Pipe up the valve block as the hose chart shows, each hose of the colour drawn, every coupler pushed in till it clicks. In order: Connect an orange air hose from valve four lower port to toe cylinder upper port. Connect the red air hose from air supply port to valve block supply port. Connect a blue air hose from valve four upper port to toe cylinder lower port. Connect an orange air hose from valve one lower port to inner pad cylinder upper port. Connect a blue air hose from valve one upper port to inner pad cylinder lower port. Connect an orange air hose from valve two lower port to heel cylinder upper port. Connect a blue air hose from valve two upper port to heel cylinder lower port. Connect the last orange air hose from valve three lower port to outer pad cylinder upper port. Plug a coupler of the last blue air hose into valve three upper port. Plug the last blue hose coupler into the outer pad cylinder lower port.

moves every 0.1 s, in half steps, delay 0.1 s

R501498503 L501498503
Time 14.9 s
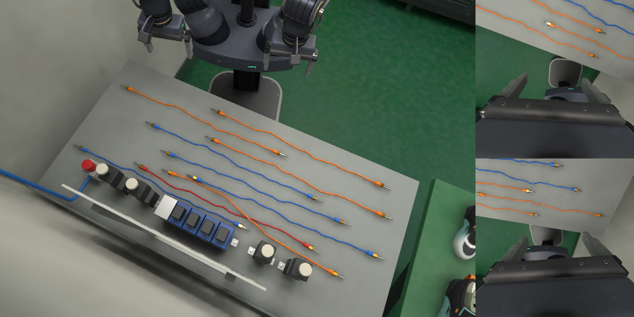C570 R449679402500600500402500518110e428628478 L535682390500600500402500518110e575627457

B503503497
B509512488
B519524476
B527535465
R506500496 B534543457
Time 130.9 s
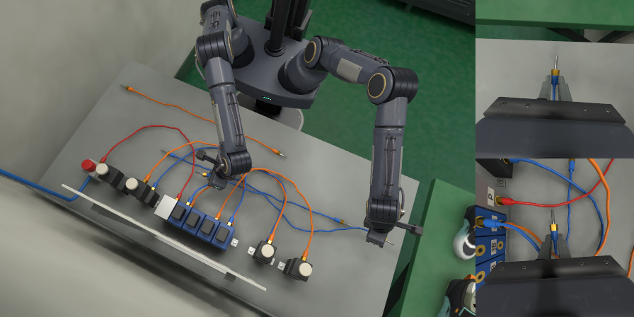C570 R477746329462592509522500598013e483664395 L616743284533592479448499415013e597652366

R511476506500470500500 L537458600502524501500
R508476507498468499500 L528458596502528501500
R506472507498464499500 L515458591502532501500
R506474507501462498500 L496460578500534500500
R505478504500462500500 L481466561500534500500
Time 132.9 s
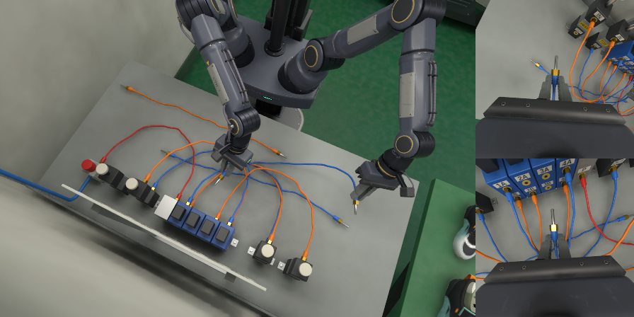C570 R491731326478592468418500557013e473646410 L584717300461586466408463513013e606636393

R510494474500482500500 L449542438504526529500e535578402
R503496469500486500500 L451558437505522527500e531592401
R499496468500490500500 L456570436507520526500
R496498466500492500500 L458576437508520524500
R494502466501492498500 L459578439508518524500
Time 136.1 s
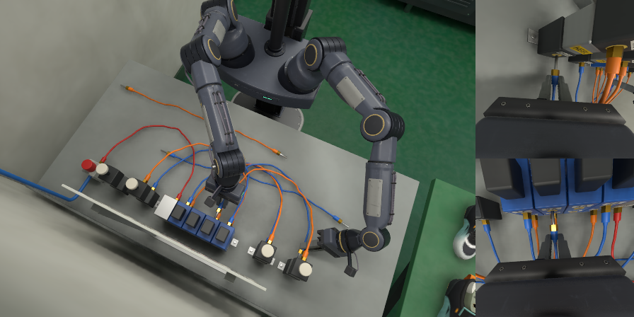C570 R487741303488595473409500542013e473670393 L553755270427567493434432531013e601688349

L503498514
L506496519
L505496515
hold
hold
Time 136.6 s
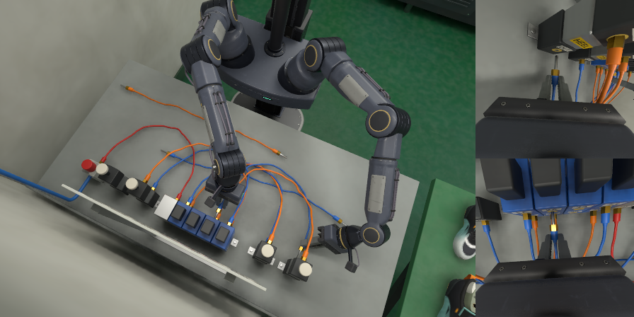C570 R487741302487595472409500542013e473670393 L554755273426567491434432531013e604685351

hold
L495500496
L492500488
L489500485
L490498486
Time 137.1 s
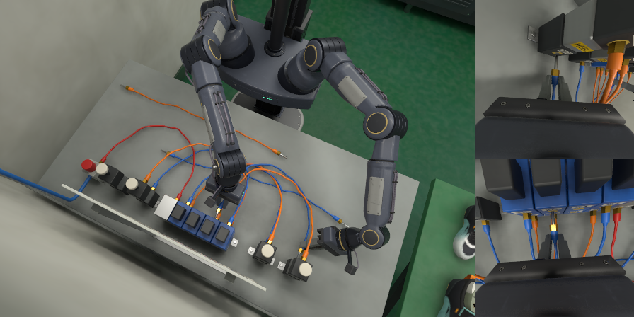C570 R487741302487595472409500543013e473670393 L553755271426567492434432531013e603687350

hold
hold
hold
hold
L496498500
L500498506
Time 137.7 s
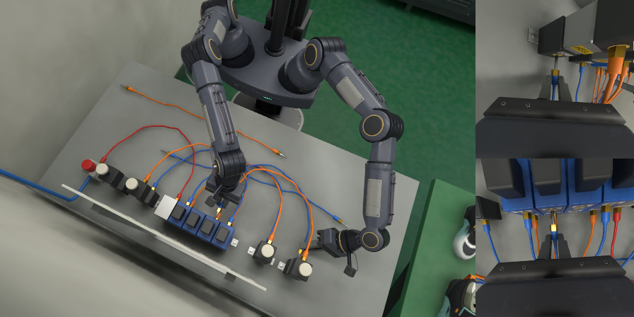C570 R487741303487595472409500542013e473670393 L553755271427568493434432531013e601689349

L503498514
L506496517
hold
L502496507
hold
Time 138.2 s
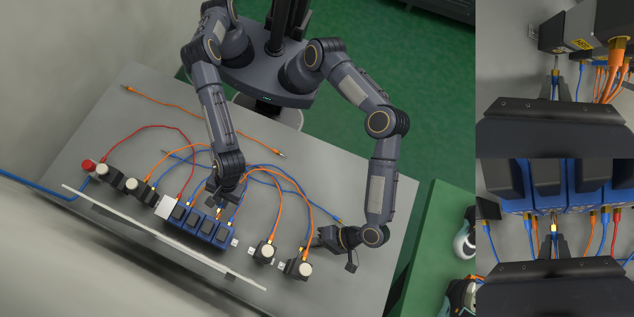C570 R487741302487595472409500543013e473670393 L554755272426567492434432531013e604686350

hold
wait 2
L497494497
L495490490
L492492486
L492496486
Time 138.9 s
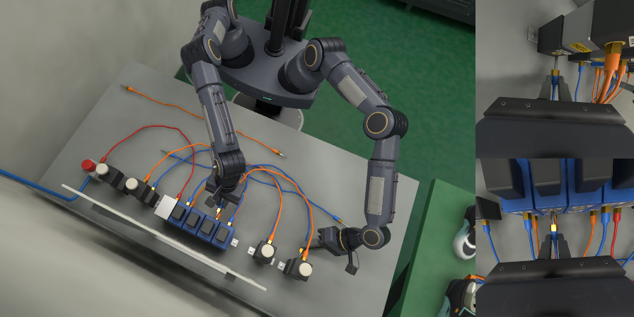C570 R487741302487595472409500543013e473670393 L553754270427567492434432531013e602687349

hold
L496496499
hold
hold
R496496499498500499500 L496498500
R496496494496500500500 L493498495
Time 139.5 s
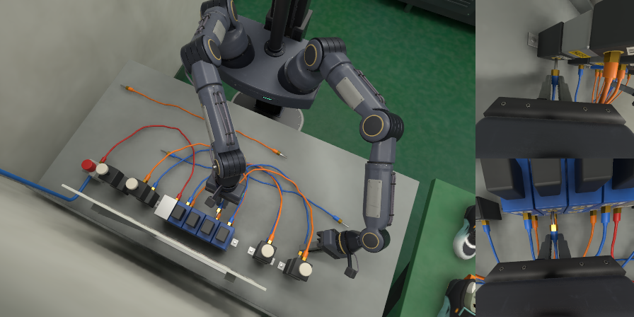C570 R487741302487595472410500543013e473670393 L553754269427567492434432531013e601688349

R494496493490500505500 L491498495
R496498494485500507500 L491498495
R490496486487500506500 L489496483
R485496473 L483496470
R480496462 L478496462
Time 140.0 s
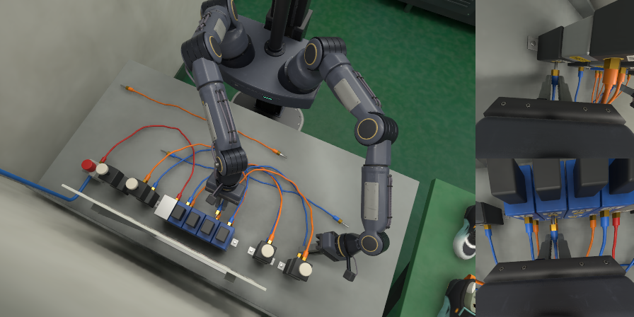C570 R486741300484592466410500543013e474668394 L552754267427568493434432531013e598692347

R480496462 L478496462
R481496465 L480498467495496502500
hold
hold
L490498488
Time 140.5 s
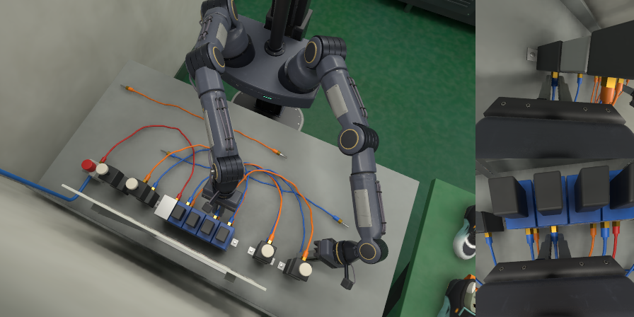C570 R484741296484593467410499543013e476675390 L550754263427568494434432531013e589703343

R495496496 L494498498
R499496504 L499498508
R500496504 L500498511
L498498510
R499494504
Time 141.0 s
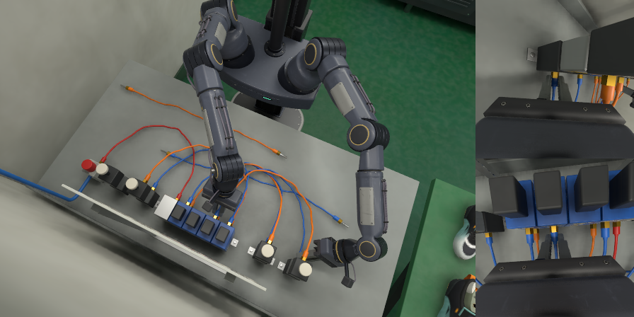C570 R484741296484592465410500543013e474672391 L550754263426567491434432531012e594696345

hold
hold
L494498500
L490498492
L487498484
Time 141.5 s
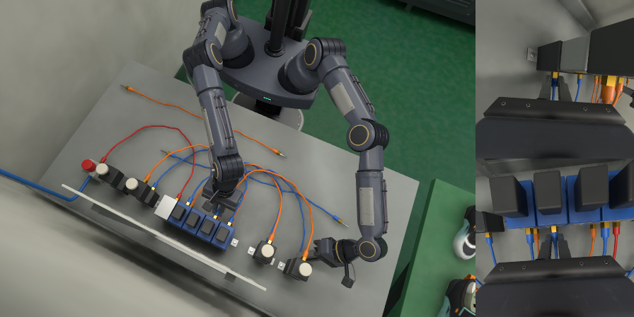C570 R484741296483592465410500543013e474672392 L550754263426567493434431531013e592699344

L486498480
L486498482
hold
hold
L487500489
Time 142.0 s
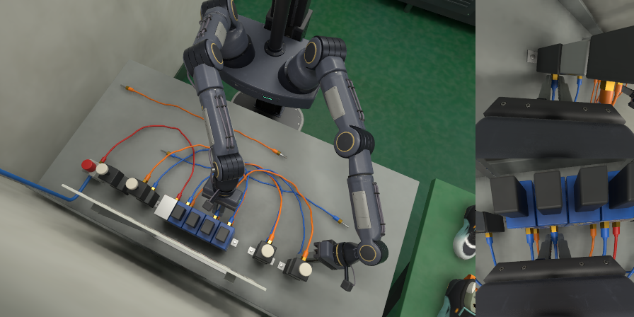C570 R484741296483592464410500543013e475672392 L550754262427568494434431531013e587706343

L492500499
L498500510
L498500512
L498500512
hold
